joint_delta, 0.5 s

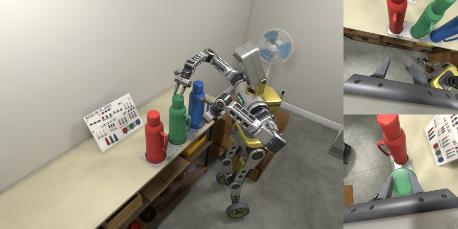R joints 121 47 -101 103 -76 65 16, 504 -131 1212, 42 35 -84, 64 -77 0, 40. L joints 140 63 -105 104 -58 89 -6, 406 244 1280, 26 -32 -91, -77 -64 1, 55. Torso joints 482. Base. Camera 688 1135 2106, -9 -76 -64, -99 11 0

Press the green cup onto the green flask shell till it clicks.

R459511483523461458499500 L496494498492500498497500
